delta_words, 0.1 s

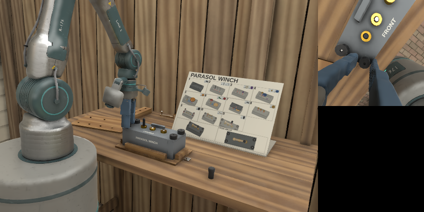R -114 368 1037, -2 100 -7, -26 -8 -96, 35. Base. Camera 465, 1 27 96, 100 -4 0

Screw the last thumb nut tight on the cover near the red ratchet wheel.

R right 8 away 1 ccw 29
